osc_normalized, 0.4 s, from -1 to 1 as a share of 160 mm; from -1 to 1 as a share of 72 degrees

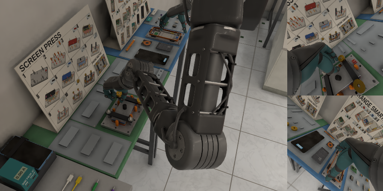R 158 -339 91, 0 0 -100, 100 0 0, 96, tips 15 -12 123, 21 106 124, 4 106 125, -13 107 122. L 310 139 58, 0 0 -100, -96 29 0, 20, tips 15 -29 124, 23 -64 126, 6 -64 125, -10 -40 66. Base. Camera 83 781 801, 13 -67 -73, -98 -21 2

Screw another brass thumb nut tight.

[0.000, 0.000, 0.000, 0.000, 0.000, 0.000, -1.00, 0.000, 0.000, 0.000, 0.000, 0.000, 0.000, 0.000, 0.000, 0.000, 0.000, 0.000, 0.000, -0.029, -0.067, 0.001, 0.000, 0.000, 0.000, 0.59, 0.000, 0.000, 0.000, 0.000, 0.000, 0.000, 0.000, 0.000, 0.000, 0.000, 0.000, 0.000, 0.000, 0.002, 0.000]
